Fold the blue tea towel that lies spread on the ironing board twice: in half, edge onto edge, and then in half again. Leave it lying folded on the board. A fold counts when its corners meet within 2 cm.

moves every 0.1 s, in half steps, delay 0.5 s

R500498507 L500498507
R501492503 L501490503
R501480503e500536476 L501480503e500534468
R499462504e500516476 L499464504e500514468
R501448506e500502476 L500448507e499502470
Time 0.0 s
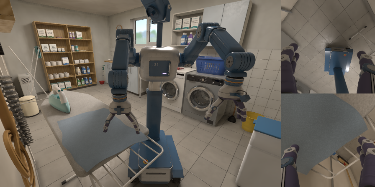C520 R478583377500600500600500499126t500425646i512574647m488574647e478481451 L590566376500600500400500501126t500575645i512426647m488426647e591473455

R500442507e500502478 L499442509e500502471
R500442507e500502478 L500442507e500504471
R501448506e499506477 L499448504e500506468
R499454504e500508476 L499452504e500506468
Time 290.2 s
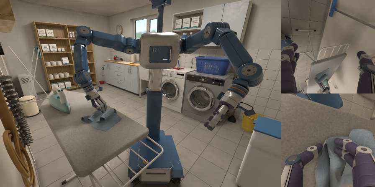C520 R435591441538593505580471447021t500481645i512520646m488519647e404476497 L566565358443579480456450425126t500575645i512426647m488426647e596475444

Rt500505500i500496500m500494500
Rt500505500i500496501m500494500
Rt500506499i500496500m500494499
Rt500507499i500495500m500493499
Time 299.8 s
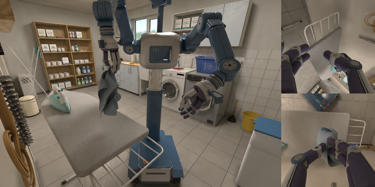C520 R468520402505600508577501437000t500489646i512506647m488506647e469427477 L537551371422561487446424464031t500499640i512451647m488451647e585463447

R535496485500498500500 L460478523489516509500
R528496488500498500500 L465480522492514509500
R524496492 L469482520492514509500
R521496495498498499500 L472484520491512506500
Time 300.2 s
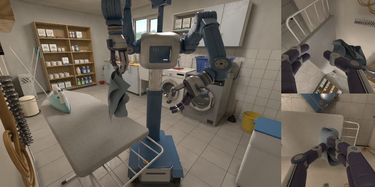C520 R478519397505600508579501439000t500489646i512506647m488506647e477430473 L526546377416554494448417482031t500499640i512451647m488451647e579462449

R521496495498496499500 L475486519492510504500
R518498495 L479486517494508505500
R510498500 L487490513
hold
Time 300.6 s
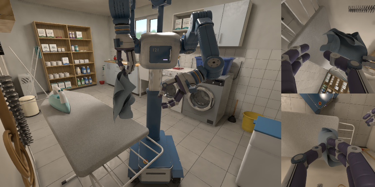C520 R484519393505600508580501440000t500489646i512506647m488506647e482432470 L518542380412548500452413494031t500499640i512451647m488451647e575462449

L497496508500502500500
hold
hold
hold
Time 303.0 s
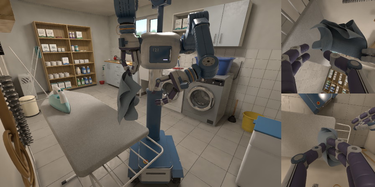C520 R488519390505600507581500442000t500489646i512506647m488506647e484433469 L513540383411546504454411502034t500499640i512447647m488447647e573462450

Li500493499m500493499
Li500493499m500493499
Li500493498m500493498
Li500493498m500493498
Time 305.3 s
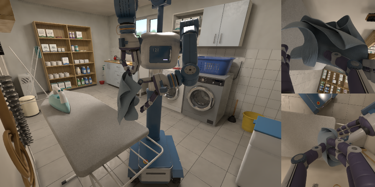C520 R488519390505600507581500442000t500489646i512506647m488506647e484433469 L492540384405532504468405502071t500499640i512410638m488410638e562472450

L501518513
L499508512502500501500
L498502513
hold
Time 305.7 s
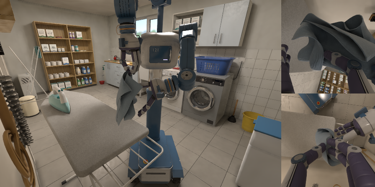C520 R488519390505600507581500442000t500489646i512506647m488506647e484433469 L490546384405532504468405502072t500499640i512410638m488410638e563477448

hold
hold
hold
hold
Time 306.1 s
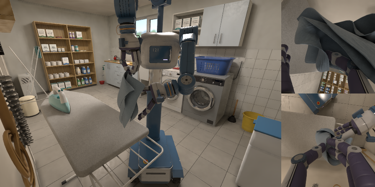C520 R488519390505600507581500442000t500489646i512506647m488506647e484433469 L490550384405532504468405502072t500499640i512410638m488410638e563479448

hold
hold
hold
hold
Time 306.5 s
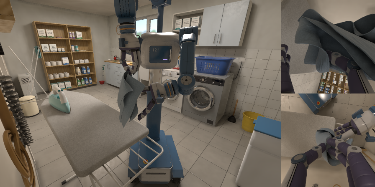C520 R488519390505600507581500442000t500489646i512506647m488506647e484433469 L490550384405532504468405502072t500499640i512410638m488410638e563479448

hold
hold
hold
hold
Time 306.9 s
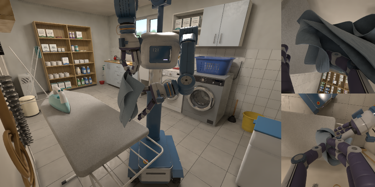C520 R488519390505600507581500442000t500489646i512506647m488506647e484433469 L490550384405532504468405502072t500499640i512410638m488410638e563479448

hold
hold
hold
hold
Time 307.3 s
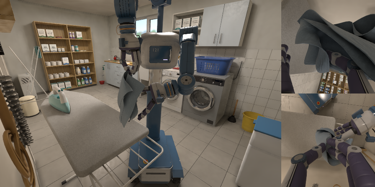C520 R488519390505600507581500442000t500489646i512506647m488506647e484433469 L490550384405532504468405502072t500499640i512410638m488410638e563479448

hold
hold
hold
hold
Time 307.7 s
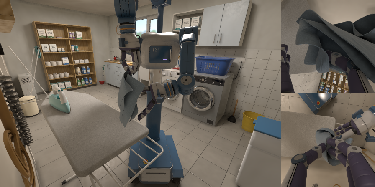C520 R488519390505600507581500442000t500489646i512506647m488506647e484433469 L490550384405532504468405502072t500499640i512410638m488410638e563479448

hold
hold
hold
hold
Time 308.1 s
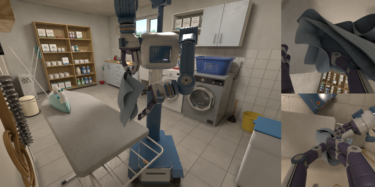C520 R488519390505600507581500442000t500489646i512506647m488506647e484433469 L490550384405532504468405502072t500499640i512410638m488410638e563479448

R501490506 L503502517
R501484506 L505508521
R501480506500500500500 L508510524
R501480506 L508510524
R501478506 L506510523
R501478506 L504510519499502502500
R499478504 L502508518
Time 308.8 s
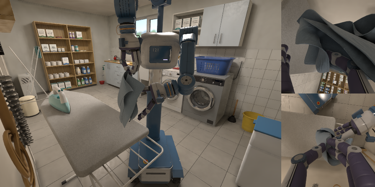C520 R488518390505600507581500442000t500489646i512506647m488506647e484433469 L491550384405532504468405502072t500499640i512410638m488410638e563479448

R500480507 L502508516
R501478506 L500506514500500500500
R501478506 L500506514
R501476506 L500506514
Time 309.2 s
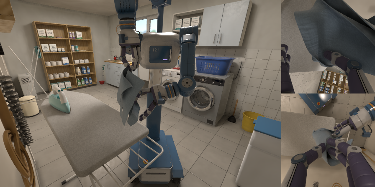C520 R489514390505600507581500442000t500489646i512506647m488506647e484432470 L492553387405532504468405501072t500499640i512410638m488410638e563479448

R500478507 L502508516
R501478506 L500506514
R501480506 L500506514
R501486506
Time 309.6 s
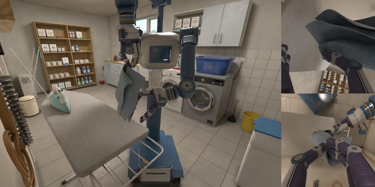C520 R489510390505600508581500442000t500489646i512506647m488506647e484431471 L493556388405532504469405502072t500499640i512410638m488410638e563480448

hold
hold
hold
hold
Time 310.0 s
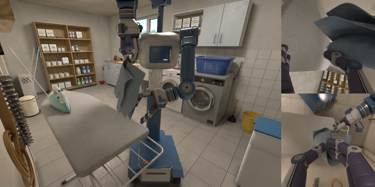C520 R489506390505600508581500442000t500489646i512506647m488506647e484431472 L493558389405532504469405502072t500499640i512410638m488410638e563481447

hold
R501500506
hold
hold
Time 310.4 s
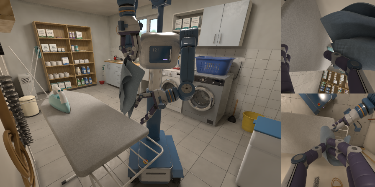C520 R489505390505600508581500442000t500489646i512506647m488506647e484431472 L493559389405532504468405502072t500499640i512410638m488410638e563481447

hold
hold
hold
hold
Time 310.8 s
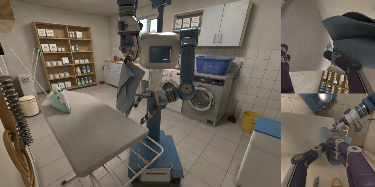C520 R489505390505600508581500442000t500489646i512506647m488506647e484431472 L493559389405532504468405502072t500499640i512410638m488410638e563481447

hold
hold
hold
hold
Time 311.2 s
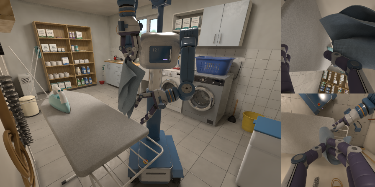C520 R489505390505600508581500442000t500489646i512506647m488506647e484431472 L493559389405532504468405502072t500499640i512410638m488410638e563481447

hold
hold
hold
hold
